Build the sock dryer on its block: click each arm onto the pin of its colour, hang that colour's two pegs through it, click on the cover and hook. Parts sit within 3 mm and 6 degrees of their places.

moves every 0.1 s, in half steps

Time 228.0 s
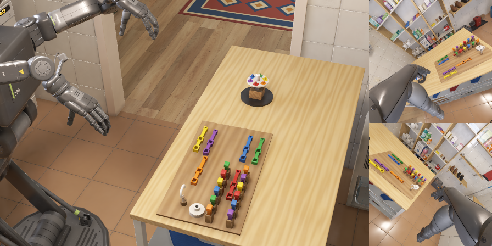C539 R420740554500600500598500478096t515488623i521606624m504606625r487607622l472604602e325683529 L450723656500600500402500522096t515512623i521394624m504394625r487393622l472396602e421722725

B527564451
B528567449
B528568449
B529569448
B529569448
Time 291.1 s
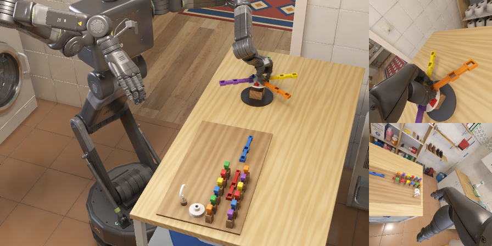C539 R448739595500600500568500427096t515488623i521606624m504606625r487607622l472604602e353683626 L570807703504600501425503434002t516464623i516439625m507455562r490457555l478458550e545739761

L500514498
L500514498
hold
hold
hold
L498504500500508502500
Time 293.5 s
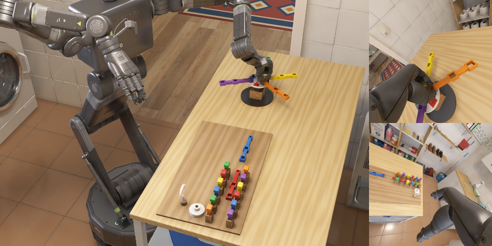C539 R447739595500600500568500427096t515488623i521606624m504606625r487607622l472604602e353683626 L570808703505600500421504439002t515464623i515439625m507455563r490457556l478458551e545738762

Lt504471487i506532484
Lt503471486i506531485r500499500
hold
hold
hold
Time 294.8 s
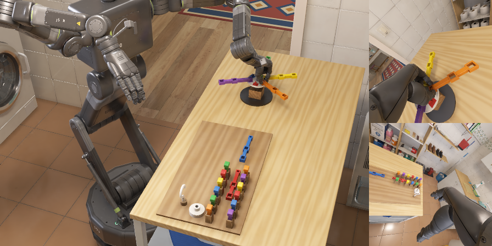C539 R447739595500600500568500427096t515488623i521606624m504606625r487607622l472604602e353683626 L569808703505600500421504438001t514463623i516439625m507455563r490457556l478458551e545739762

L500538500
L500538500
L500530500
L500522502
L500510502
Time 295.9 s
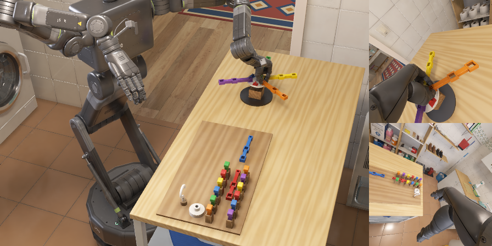C539 R448739595500600500568500427096t515488623i521606624m504606625r487607622l472604602e353683626 L569808703504600500421503439001t514463623i516438625m507455563r490457556l478458551e545739763

L500498500t502485494i502517494
L500494500t499500500i500501500
L500492500t500501500i500499500
L498486500t500501500i500499500
L498472498t500501500i500499500e502486500
L495460493t500502500i500498500e499482496
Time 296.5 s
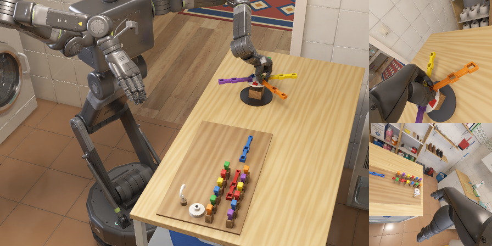C539 R448740595500600500568500427096t515488623i521606624m504606625r487607622l472604602e353683626 L569806703504600500421503439005t514465623i515436625m507455563r490457556l478458551e545738763

L489462469500506500500t501508501i500495500m500502503r500502503l501502502e501480480
L480474440498512498500t501508501i500496500m500500504r500501503l500501503e503486457
L471492408498520498500t501507501i500498500m500501507r500502506l501502505
L465506386496524499500m499500506l500501503
L461522373496530499500m499499504r500500504l500500502
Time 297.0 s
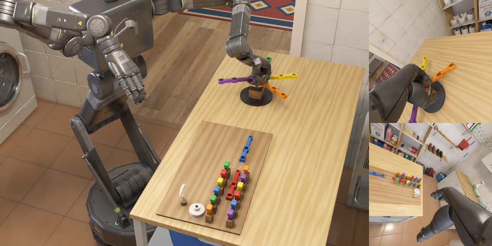C539 R448739595500600500568500427096t515488623i521606624m504606625r487607622l472604602e353683626 L564801688504600498415503448015t515474624i515432626m507456570r490459562l478460556e545735751

L460524367493532497500m500500502r500500502l500500502e490512400
L458522365491536497500m500500502r500500502e483510399
L458522365491538497500r500500502e478510402
L458522367491540497500m500500502r500500502l501500501
L458520365490540500500r500501501l501500501
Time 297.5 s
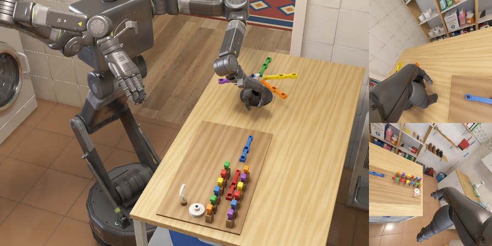C539 R448740595500600500568500427096t515488623i521606624m504606625r487607622l472604602e353682626 L555807656505600492403502474016t515474624i515432626m506456573r490459565l478460558e541738728

L459522363490540500500r500501501
L459522365490540500500l500500501e460522415
L459522365490540500500e454522416
L462520366490538502500e448524417
L462520370492536501500e440528419
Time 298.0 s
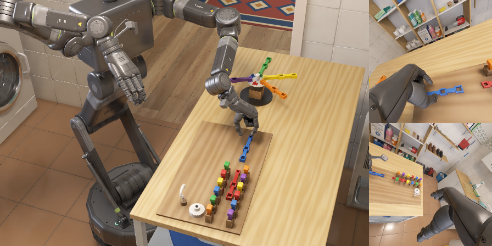C539 R448740595500600500568500427096t515488623i521606624m504606625r487607622l472604602e353683626 L545813623500599485400501506016t515474624i515432626m506456574r490460566l478460559e531744708

L466520380492532501500e434528420
L468516392492528501500e434530430
L474516405494522501500
L479520422494516501500
L486522439496512499500e429544453
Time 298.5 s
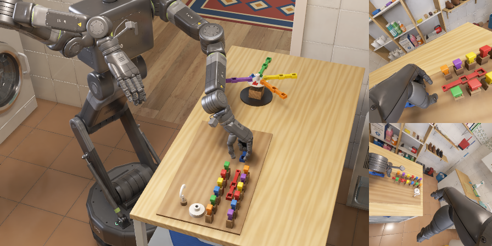C539 R448740595500600500568500427096t515488623i521606624m504606625r487607622l472604602e353683626 L537817599495598482403500526016t515474624i515432626m506456574r490460566l478460559e514751691

L492528463496508499500e444544469
L497530484e461540482
L502520498
hold
hold
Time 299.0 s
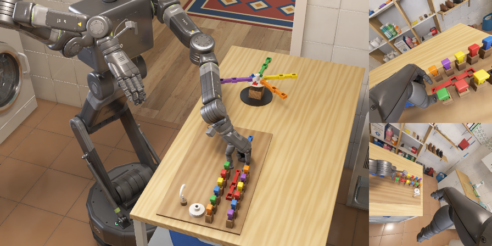C539 R448740595500600500568500427096t515488623i521606624m504606625r487607622l472604602e353683626 L535823592494598480405501530016t515474624i515432626m506456574r490460566l478460559e506759687

hold
L501498504500500500500
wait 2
L501508504t501495500i500505500
L503518504500500502500
L501522504t500495500i500505500
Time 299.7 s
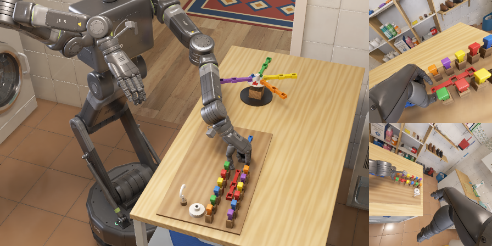C539 R448740595500600500568500427096t515488623i521606624m504606625r487607622l472604602e353683626 L535824592494598480405501530012t515472624i515434626m506456574r490460566l478460559e505760686

L501514504t500496500i500506500
L501506504t500496500i501506500
Lt500496500i501506500
Lt500497499i500504499
Lt501491497i501510496m500500498r500500498l500500499
Lt501485495i502515494m500500497r500500497l501500497
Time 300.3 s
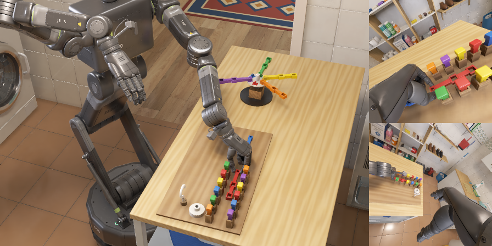C539 R448740595500600500568500427096t515488623i521606624m504606625r487607622l472604602e353683626 L536827592493598480405500530004t515468624i516441626m506456574r490460566l478460559e504761686

L498494502t502482494i503516494m500500497
L498476502i503516494m500500497r500500497l501499497
L501456504m500500497r500500497
L503430506m500500497r500500497l500500498
L504416513m500500497r500500497l500500498
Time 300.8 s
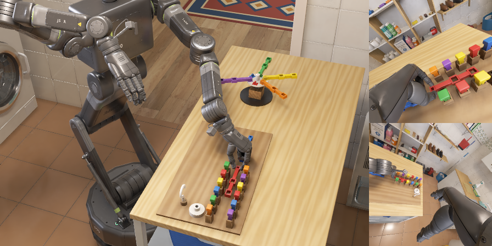C539 R448740595500600500568500427096t515488623i521606624m504606625r487607622l472604602e353683626 L536821592494598480405500530003t515467624i516441625m507456569r490460561l479460555e507758687

L509422541500502500500
L517440576m500500497r500499497l500499498e598462577
L524460610500502500500e608468602
L528468631m500500497l500499498e603474621
L532474645500504502500m500500497r499499499e595476636
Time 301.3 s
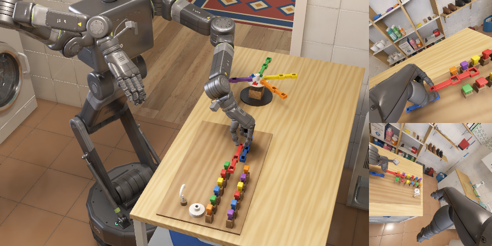C539 R448740595500600500568500427096t515488623i521606624m504606625r487607622l472604602e353683626 L540807609494598480405501531003t515467624i516441625m507456565r490459558l478459552e529749705

L533478651
L533478653500504502500
L531478651m500499500r500499499
L533478651500504502500e537478650
L533480651502504502500
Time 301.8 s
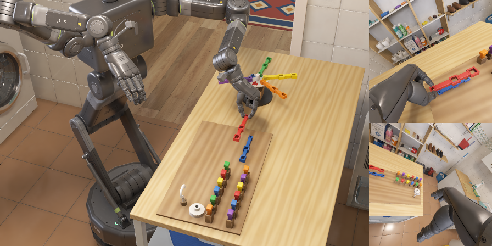C539 R448740595500600500568500427096t515488623i521606624m504606625r487607622l472604602e353683626 L547803640493598480406501533004t515467624i516441625m507455563r490458557l478458551e544745739

L533478651
L533478651502504500500
L533476649500504500500
L531478641
L528480631500502502500
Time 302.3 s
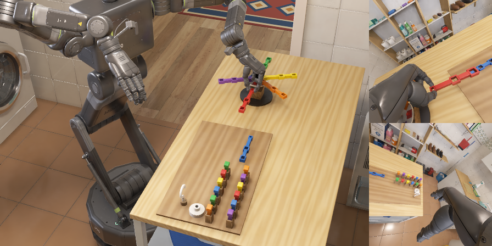C539 R448740595500600500568500427096t515488623i521606624m504606625r487607622l472604602e353683626 L556797678493598480407501536004t515467624i516441625m507455563r490458556l478458551e542742776

L525482615
L520488598500502500500
L518496582502502500500
L512508561
L508520537
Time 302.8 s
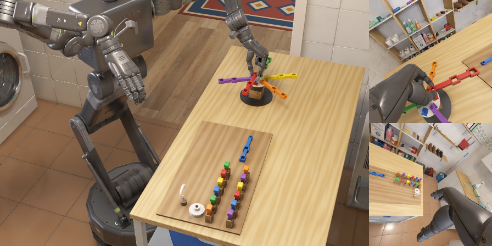C539 R448739595500600500568500427096t515488623i521606624m504606625r487607622l472604602e353683626 L561796701492598481407500537004t515467624i516441625m507455563r490458556l478458551e532741798

L503524516
hold
hold
L500498498
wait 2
Lt503483494r500499499
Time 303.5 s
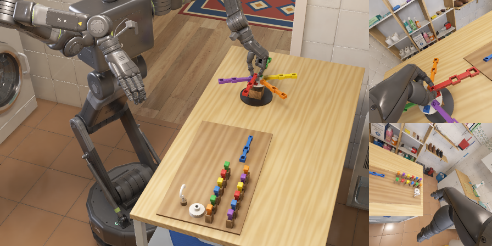C539 R448739595500600500568500427096t515488623i521606624m504606625r487607622l472604602e353683626 L561799703492598481407500538004t515467624i516441625m507455563r490458556l478458551e531742800

L500498498
hold
hold
L500510500494500501500
L500520502492500503500
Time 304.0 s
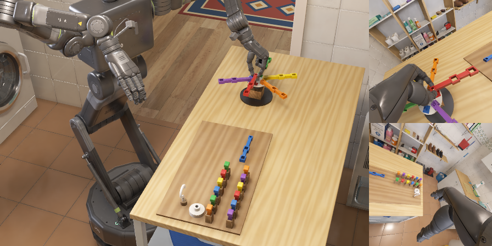C539 R448739595500600500568500427096t515488623i521606624m504606625r487607622l472604602e353683626 L561799703492598480407500538004t516467624i516441625m507455563r490457556l478458551e531742800

L501526504492500503500
L500520502
L498518500
L498516500
L498516498
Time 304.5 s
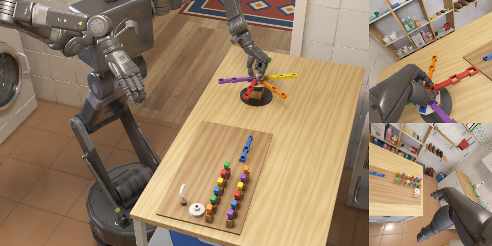C539 R448739595500600500568500427096t515488623i521606624m504606625r487607622l472604602e353683626 L561805703491597477407500538004t516467624i516441625m507455563r490457556l478458551e531742801

L500514498
L497514496502500498500
L495512497504500497500
L495512495504500497500
L495514497504500497500
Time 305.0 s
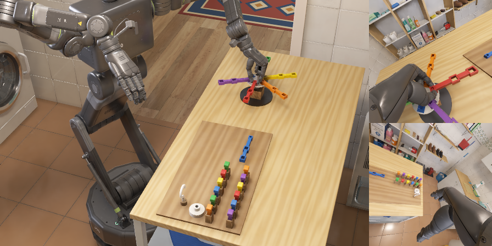C539 R448739595500600500568500427096t515488623i521606624m504606625r487607622l472604602e353683626 L561807703492597478407501538003t516466624i516441625m507455563r490457556l478458551e532743800

hold
hold
L498512498
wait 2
L500516498t503476490i504525489
L500520500t504469486i506531484
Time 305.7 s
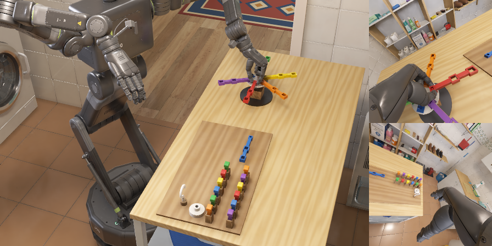C539 R447739596500600500568500427096t515488623i521606624m504606625r487607622l472604602e353683626 L561808703494597478407502538003t516466624i516441625m507455563r490457556l478458551e532743799

L500520500502500502500
Li506531484
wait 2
L500506498500500502500t502484495i503517494
L500498498500500500500t499500500i499500500
L500494498t500501500i500499500
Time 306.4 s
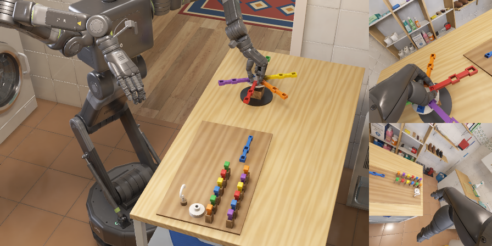C539 R447739596500600500568500427096t515488623i521606624m504606625r487607622l472604602e353683626 L561808703493597478407502538003t516466624i516441625m507455563r490457556l478458551e532743799

L500488498t500501500i499499500
L500474498t501501500i500499500
L497458492t501502500i500498500
L494446477502500498500t500506500i500493500m500502503r500501504l500501501e514486486
L490444451506500497500m500501504l500502505
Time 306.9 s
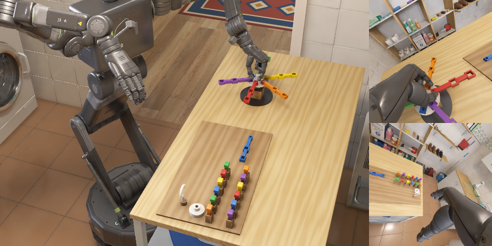C539 R448739595500600500568500427096t515488623i521606624m504606625r487607622l472604602e353683626 L561802702494598479407502538009t516470624i516437626m507455564r490458556l478459551e532742799

L486462415512498496500m500501507r500502507l500501504
L481486386517498495500l500501503
L480512365523496494500m500500503r500500503l500500502
L479526358527496492500m500500502r500500502
L477536358529496491500m499500502r500500502l501500502e526506301
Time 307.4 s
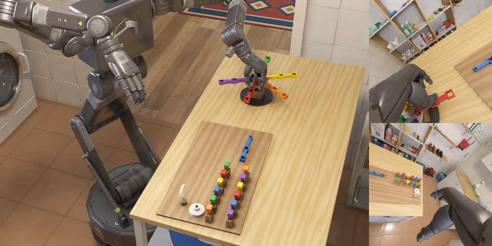C539 R448740595500600500568500427096t515488623i521606624m504606625r487607622l472604602e353683626 L558799677498600493407501536015t515474624i515432626m507456570r490459563l478460557e544742768

Re500502498 L473540359529496489500r500500502e504506301
L474542366525496490500m500500502r500500502l500500502e483512310
L476546378523496490500m500500502l500500502e468522331
L481548398519496493500m500500502e459522361
L484554417515498495500l501501501
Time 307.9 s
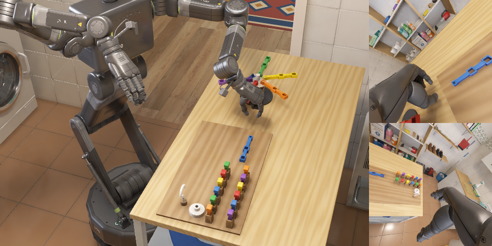C539 R448740595500600500568501427096t515488623i521606624m504606625r487607622l472604602e353684626 L552810647505599514405500533015t515474624i515432626m506457573r490459566l478460559e540745726

L488554441510498496500
L492554461506500497500
L497548480
L501538492
L500522500500500500500
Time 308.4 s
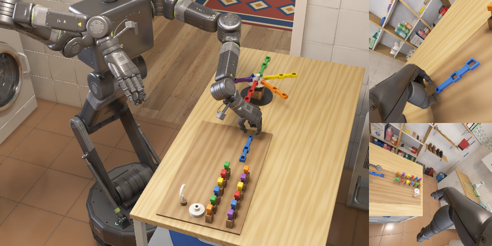C539 R448740595500600500568500427096t515488623i521606624m504606625r487607622l472604602e353683626 L551822638507598519405500532015t515474624i515432626m506457574r490459566l479461560e533752713

hold
hold
hold
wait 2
L501498506
hold
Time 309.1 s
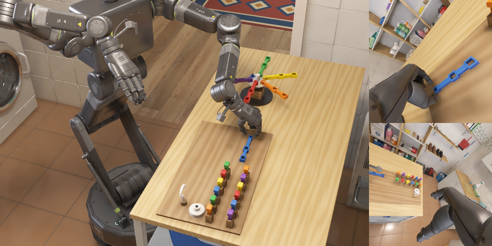C539 R448740595500600500568500427096t515488623i521606624m504606625r487607622l472604602e353683626 L551823638507598520405500532015t515474624i515432626m506457574r490459566l479461560e533753713

L501498506
hold
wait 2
L500508502t500496500i500506499
L502518502
L500522502i500506500
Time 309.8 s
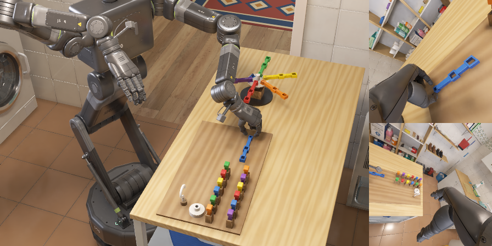C539 R448740595500600500568500427096t515488623i521606624m504606625r487607622l472604602e353683626 L551825638507598520405500532010t516471624i516436625m506457574r490459566l479461560e533754713

L500516502t500497500i500504500
Lt499497500i500504500
Lt499497500i500505500
Lt499497500
Lt501496499i501505498r500500499l500500499
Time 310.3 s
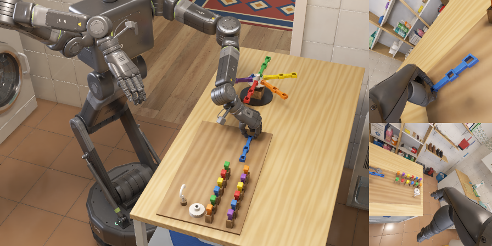C539 R448740595500600500568500427096t515488623i521606624m504606625r487607622l472604602e353683626 L551827638507598520405500532005t515469624i515440626m506457574r490459566l479461560e533755712

Lt502489497i502511496m500500497r500500497l500500498
L500496502t502483494i503515493l501500497
L501480504i502514494m500500497r500500497
L501460506t501483494i502516494m500500497r500500497l501499497
L501438516498508500500m500500497r500500497e521460527
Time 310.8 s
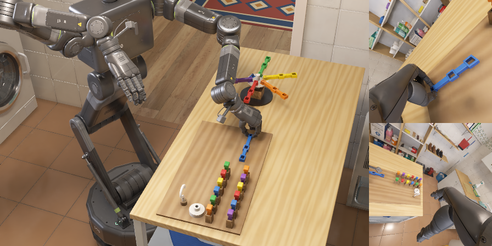C539 R448740595500600500568500427096t515488623i521606624m504606625r487607622l472604602e353683626 L551824638507598520405500532003t515467624i516441625m506456571r490460562l479461556e533753713

L501428532500520500500t502484495m500500497r500500497l500500498e533450551
L506422560500542500500m500500497r500500497l500500498e548446591
L508428584500562502500e552452629
Re502498500 L508436598500574502500i503516494m500500497r500499497l500499498e548454658
L507448602500580500500e534460667
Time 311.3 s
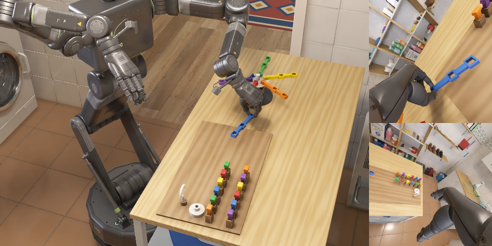C539 R448739595500600500568500427096t515488623i521606624m504606625r487607622l472604602e353682626 L552809649512598517419500558003t515467624i516442625m506456567r490460559l479460553e543741736

Re500508500 L504462601500580500500m500500497l500499498
L506464596500580500500m500499498r499499499e500482660
Re504488497 L505464594500582502500e487486652
L507476594502582502500e474494638
L509472590500578500500m500500499r500499499l500499500
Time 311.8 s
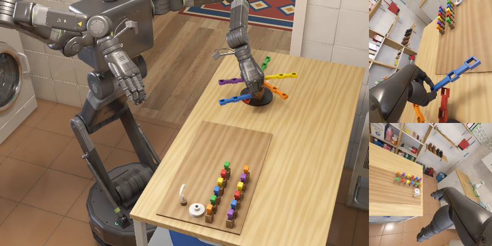C539 R448740595500600500568500427096t515488623i521606624m504606625r487607622l472604602e353683626 L554800674520598506477499597004t515467624i516441625m506455563r490458557l479459551e543737772

L510472584500572500500
L507474582500570502500
L509474580500568502500
L508472586500572502500
L510474596500576502500
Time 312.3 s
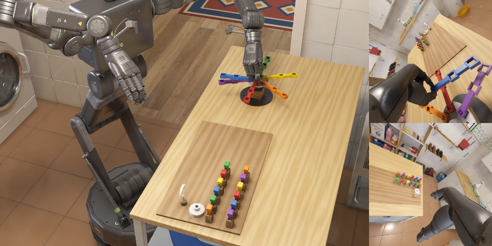C539 R448740595500600500568500427096t515488623i521606624m504606625r487607622l472604602e353683626 L556795691521598494528500596004t515467624i516441625m506455563r490457556l478458551e536738792

L511476602500576502500
L510486600500570502500
L508502588500558502500
L505522570502542502500
L504534546502526502500
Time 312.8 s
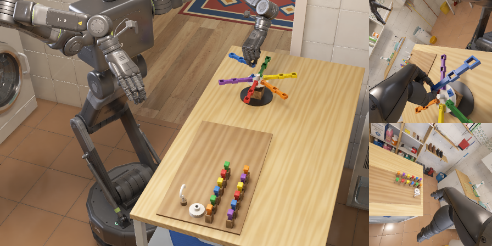C539 R448739596500600500568500427096t515488623i521606624m504606625r487607622l472604602e353683626 L559793715514598483576500566004t515467624i516441625m506455563r490457556l478458551e532739800

L502538524
L501530508
hold
L498504498
hold
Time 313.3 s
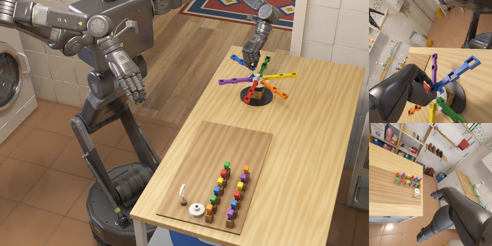C539 R448739595500600500568500427096t515488623i521606624m504606625r487607622l472604602e353683626 L559799718513598483579500562004t515467624i516441625m506455563r490457556l478458551e532740800

hold
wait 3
L497496496t503484495r500499500
hold
hold
L500498498
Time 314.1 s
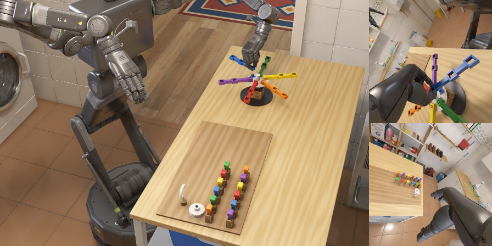C539 R448739595500600500568500427096t515488623i521606624m504606625r487607622l472604602e353683626 L559799717513598484579500562004t516467624i516441625m506455563r490457556l478458551e532740800

hold
hold
L499500496503500504500
L501502494507500505500
L503508491509498507500
L501512492509500507500
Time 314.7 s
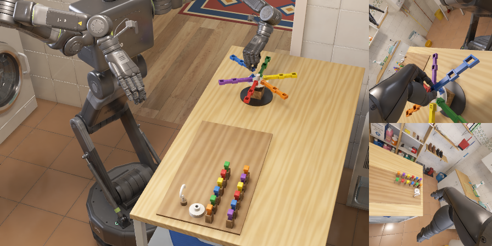C539 R448739595500600500568500427096t515488623i521606624m504606625r487607622l472604602e353683626 L559800717510599487579500562004t516467624i516441625m506455563r490457556l478458551e533740797

L501516496
L500518498502500502500
L498518500
L498516500
L498514500
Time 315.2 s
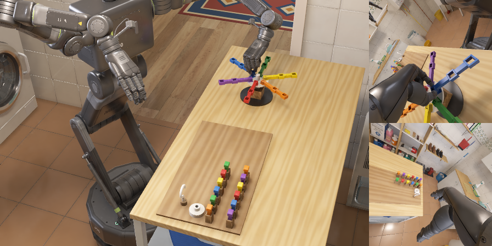C539 R448739595500600500568500427096t515488623i521606624m504606625r487607622l472604602e353683626 L559804716508599489578500562004t516467624i516441625m506455563r490457556l478458551e534741795

L498514500
L496514503496500499500
L497514507491500497500
L495514509489500496500
L495516509491500495500
